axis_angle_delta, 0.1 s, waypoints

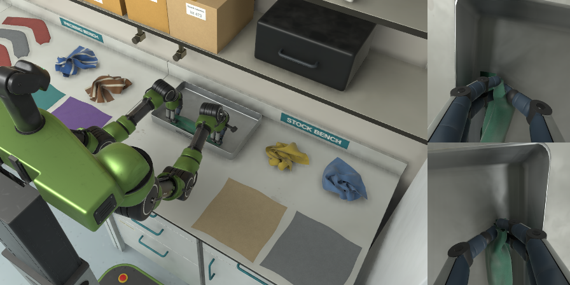R 715 -93 30, -4 0 -100, -100 0 4, 0, tips 0 -7 146, 12 5 147, -12 7 147. L 715 145 30, -4 0 -100, 100 7 -4, 0, tips 0 8 145, 12 -5 146, -12 -6 146. Base. Camera -282 -721 1437, 53 35 -77, 54 -84 -1

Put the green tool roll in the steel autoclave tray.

right position: -0.9 0.0 -0.4; rotation: -0.02 1.00 0.00 10.8; thumb: 0.0 2.8 -1.7; index: 0.0 -2.0 -1.1; middle: 0.0 -2.3 -1.3
left position: -0.9 0.0 -0.3; rotation: 0.01 1.00 0.00 10.6; thumb: 0.0 -2.6 -1.6; index: 0.0 2.0 -1.1; middle: 0.0 1.9 -1.0
base: 0.0 0.0 0.0
